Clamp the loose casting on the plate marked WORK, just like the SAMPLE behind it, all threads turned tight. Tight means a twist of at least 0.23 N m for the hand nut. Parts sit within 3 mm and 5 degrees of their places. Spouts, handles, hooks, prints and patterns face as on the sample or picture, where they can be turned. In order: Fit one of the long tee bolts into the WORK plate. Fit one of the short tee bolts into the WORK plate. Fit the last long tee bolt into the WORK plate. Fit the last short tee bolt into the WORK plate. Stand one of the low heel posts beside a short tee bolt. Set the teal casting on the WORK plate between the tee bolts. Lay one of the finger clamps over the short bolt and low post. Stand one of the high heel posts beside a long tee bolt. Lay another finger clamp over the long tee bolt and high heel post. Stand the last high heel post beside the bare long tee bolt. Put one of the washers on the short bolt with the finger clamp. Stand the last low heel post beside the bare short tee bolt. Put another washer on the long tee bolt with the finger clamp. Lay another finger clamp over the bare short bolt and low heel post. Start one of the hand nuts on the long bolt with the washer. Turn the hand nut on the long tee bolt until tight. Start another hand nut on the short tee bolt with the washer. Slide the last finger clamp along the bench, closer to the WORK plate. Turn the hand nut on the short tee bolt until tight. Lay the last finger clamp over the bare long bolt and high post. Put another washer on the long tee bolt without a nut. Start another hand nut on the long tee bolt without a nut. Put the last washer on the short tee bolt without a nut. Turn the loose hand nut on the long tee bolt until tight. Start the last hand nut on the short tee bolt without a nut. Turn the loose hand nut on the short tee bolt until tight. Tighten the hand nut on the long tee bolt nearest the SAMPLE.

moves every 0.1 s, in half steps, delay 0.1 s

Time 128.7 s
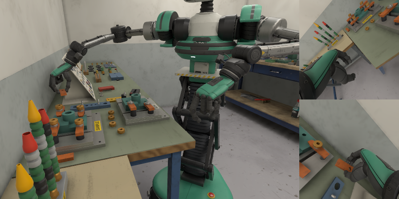C520 R397561472499600501415500447021t515529624i524564625m507565624r490542556l478542551e458494559 L545561388500600500598499520038t515481624i523427625m506427625r490460566l479461559e650504414

R538496489500462500500
R538498489499462498500
R537498488499462498500
R537498488500462500500
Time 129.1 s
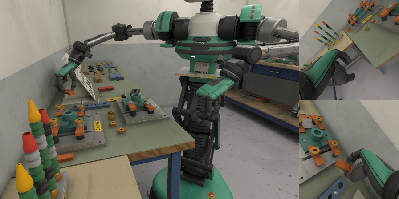C520 R405560469500600500434500425021t515529624i524564625m507565624r490542556l478542551e458492561 L545561388501600500598499520038t515480624i523427625m506427625r490460566l479461559e650504414

R539498487500462500500
R540498488500462500500
R538498489500462500500
R538498489500462500500
